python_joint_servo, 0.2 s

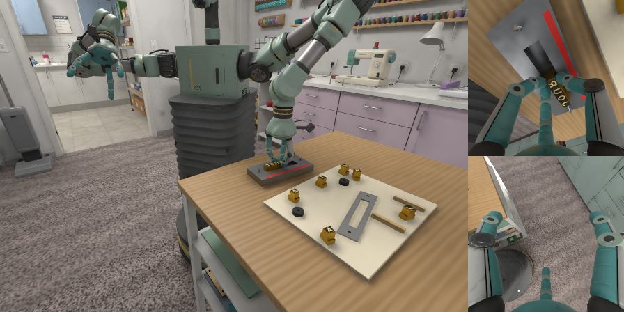R joints 87 63 -46 141 -127 109 -48, 418 -221 1070, 61 31 -73, 10 -95 -31, 142, tips 0 -82 147, 71 41 147, -71 41 147. L joints -33 131 -1 139 -108 45 100, 305 351 824, 1 0 -100, 68 73 1, 12, tips 0 27 146, 6 -4 147, -6 -4 147. Torso joints 272. Base. Camera 995 443 1166, -85 -31 -43, -34 94 -1
right.servo_j([1.516, 1.100, -0.799, 2.456, -2.221, 1.910, -0.842])
right.gripper.move(0.142)
right.move_thumb(0.000, -0.082, 0.147)
right.move_index(0.071, 0.041, 0.147)
right.move_middle(-0.071, 0.041, 0.147)
left.servo_j([-0.584, 2.283, -0.012, 2.422, -1.891, 0.780, 1.752])
left.gripper.move(0.012)
left.move_thumb(0.000, 0.027, 0.146)
left.move_index(0.006, -0.004, 0.147)
left.move_middle(-0.006, -0.004, 0.147)
torso.move(0.272)
base.move(0.000, 0.000, 0.000)

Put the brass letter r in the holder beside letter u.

left.servo_j([-0.565, 2.286, -0.018, 2.419, -1.865, 0.780, 1.728])
left.gripper.move(0.015)
left.move_thumb(0.000, 0.029, 0.146)
left.move_index(0.009, -0.005, 0.146)
left.move_middle(-0.008, -0.005, 0.147)
